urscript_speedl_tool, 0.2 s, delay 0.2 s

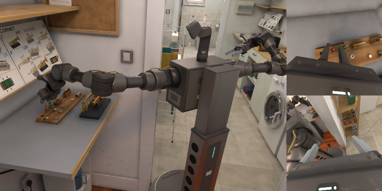R 666 398 1617, -86 49 -11, -3 18 98, 110. L -538 596 1133, -53 76 36, 56 -1 83, 28. Base. Camera 699, 2 43 90, 100 -5 0

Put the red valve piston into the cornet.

speedl(in_tool([0.000, 0.000, 0.000, 0.00, 0.00, 0.00]), a=5) # right
rq_move(0) # right
speedl(in_tool([-0.010, -0.002, 0.008, 0.00, 0.00, 0.00]), a=5) # left
rq_move(190) # left
set_base([0.000, 0.000, 0.00])
